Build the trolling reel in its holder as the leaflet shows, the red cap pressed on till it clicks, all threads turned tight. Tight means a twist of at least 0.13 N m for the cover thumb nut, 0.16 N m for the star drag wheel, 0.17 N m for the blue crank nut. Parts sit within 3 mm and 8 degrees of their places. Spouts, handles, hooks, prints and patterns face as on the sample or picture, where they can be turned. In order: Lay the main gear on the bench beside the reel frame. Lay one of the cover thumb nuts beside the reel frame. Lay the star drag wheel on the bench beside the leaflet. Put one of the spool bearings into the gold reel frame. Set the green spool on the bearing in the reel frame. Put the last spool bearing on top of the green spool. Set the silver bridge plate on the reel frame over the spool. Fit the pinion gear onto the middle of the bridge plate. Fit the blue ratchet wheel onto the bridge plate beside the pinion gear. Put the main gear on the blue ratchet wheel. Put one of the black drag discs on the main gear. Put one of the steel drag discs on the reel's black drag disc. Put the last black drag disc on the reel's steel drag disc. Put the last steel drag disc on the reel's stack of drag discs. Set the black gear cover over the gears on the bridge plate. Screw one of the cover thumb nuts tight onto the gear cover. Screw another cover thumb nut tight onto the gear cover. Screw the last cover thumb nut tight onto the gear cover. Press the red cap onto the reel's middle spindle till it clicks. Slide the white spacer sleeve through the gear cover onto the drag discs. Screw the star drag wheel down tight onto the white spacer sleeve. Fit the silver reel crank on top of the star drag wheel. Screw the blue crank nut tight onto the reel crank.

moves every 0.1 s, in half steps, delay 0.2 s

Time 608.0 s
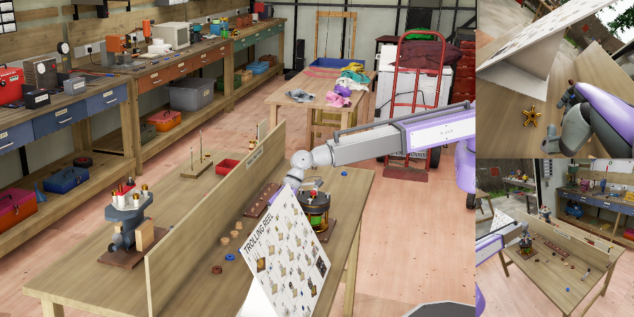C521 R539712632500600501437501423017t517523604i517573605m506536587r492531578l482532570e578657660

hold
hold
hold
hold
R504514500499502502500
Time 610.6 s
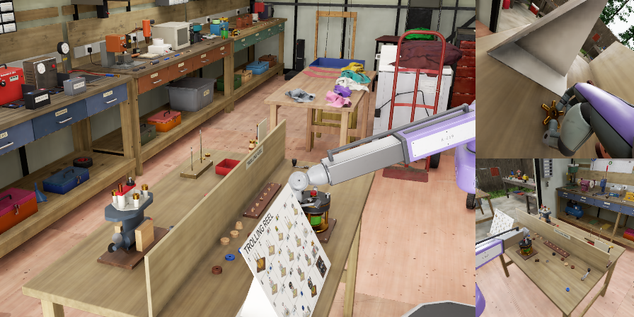C521 R540729629500600500446500416002t518531604i518565604m506533580r492529572l483531563e576672658

R502498501m500499496r500499496l500500498
R502490501m500499496r500499496l500501498
R500480500
R496466500t500507497m500500497r500500497l500501499
R489456498
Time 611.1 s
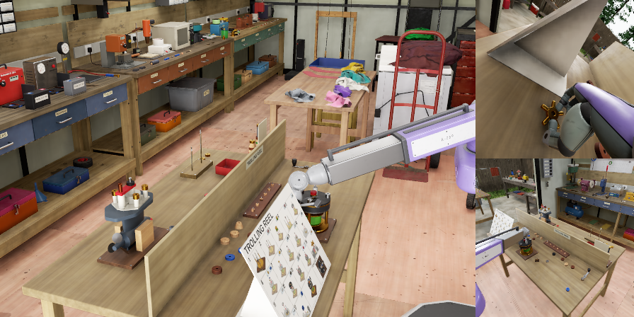C521 R540728628500600500446500416002t518531604i518564604m507532574r492528567l483530558e576671658

R480436495
R472420492i501494498m500501498r500501498
R464410490
R462406489
R462406489
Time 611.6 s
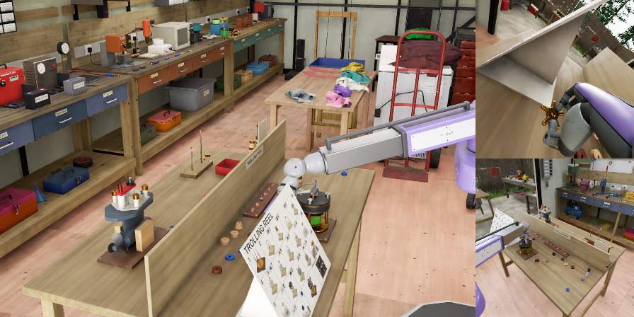C521 R536714627500600500446500416002t518531604i518564604m507532571r492528565l483531557e573661657

R467408489
R473422490
R482444496
R489468498
R497486501
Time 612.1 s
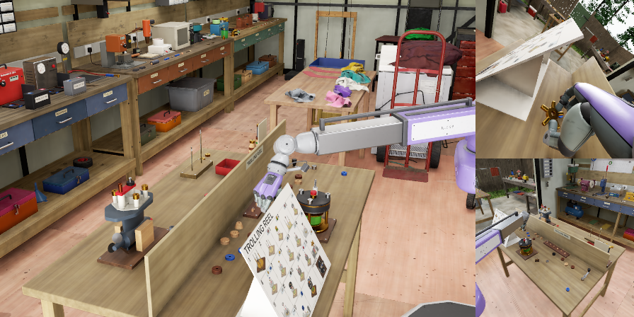C521 R528695624500600500446500416002t518531604i518564605m507533570r492529565l483531557e564642654

hold
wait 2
B500499500
B500492500
B499479499
B498464498
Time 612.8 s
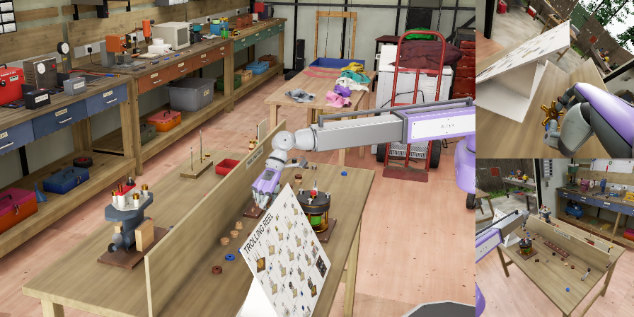C521 R526691624500600500446500416002t518531605i518564605m507533570r492529565l483531557e563639654

B498452498
B498443498
B497439498
Rt501508496r499500498l501500500 B497438498
B497442498
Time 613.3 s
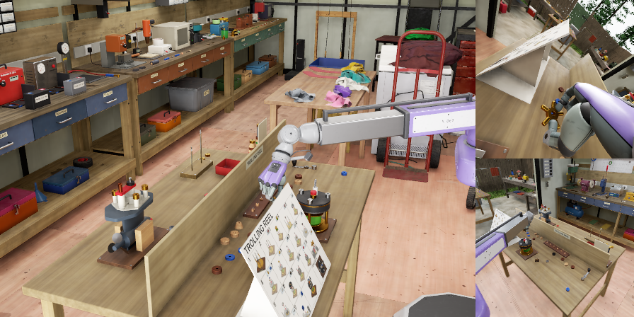C521 R532691640500600500445500416002t518531605i518564605m507533570r492529565l483531557e570639673

B498450498
B498462498
B499476499
hold
hold
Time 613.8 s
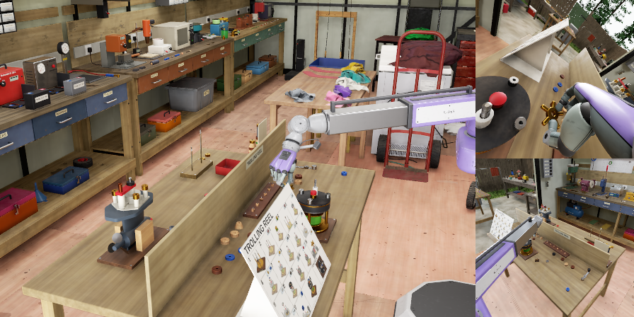C521 R543691670500600500445500417002t518531604i518564605m507533570r492528564l483531556e580639699

hold
hold
hold
R508480502500512500500
R513464501500524500500
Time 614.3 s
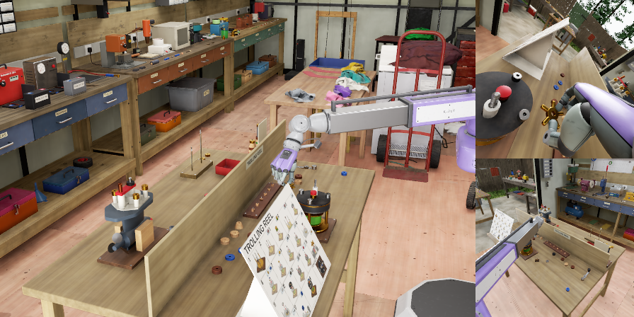C521 R544692672500600500445500417002t518531604i518564605m507533570r492528564l483531556e581639701

R519452500500534500500
R523452497499538502500
R528458491499540502500
R538470488500538500500
R547480484500538500500
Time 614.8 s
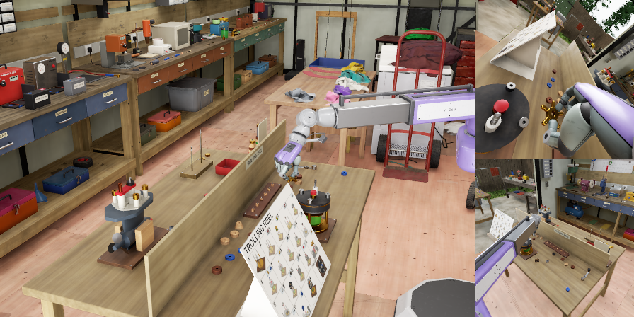C521 R547684672500600500429500430002t518531604i518564605m507533570r492528564l483531556e589633699

R554490483502538501500
R556494489500538500500
R553496497500538500500
R551494505500540500500
R548494510500538500500
